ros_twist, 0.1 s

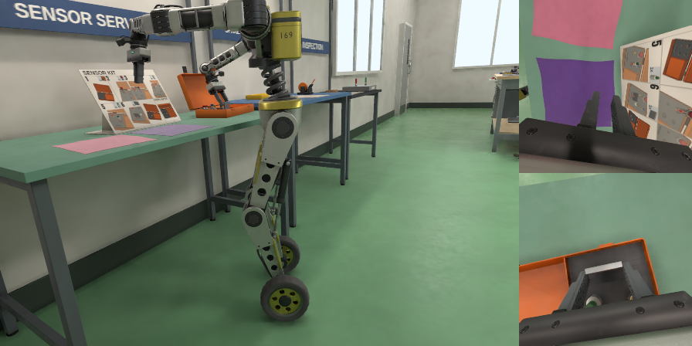R 245 -456 894, -45 20 -87, 40 92 0, 55. L 539 -22 1031, 10 12 -99, 74 -67 -1, 20. Base. Camera 22 1366 1011, 3 -96 -28, -100 -1 -5

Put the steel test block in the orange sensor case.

right_twist: {linear: {x: 0.000, y: 0.000, z: -0.024}, angular: {x: 0.00, y: 0.00, z: 0.00}}
right_gripper: {position: 0.044}
left_twist: {linear: {x: 0.000, y: 0.000, z: 0.000}, angular: {x: 0.00, y: 0.00, z: 0.00}}
left_gripper: {position: 0.020}
cmd_vel: {linear: {x: 0.000, y: 0.000}, angular: {z: 0.00}}
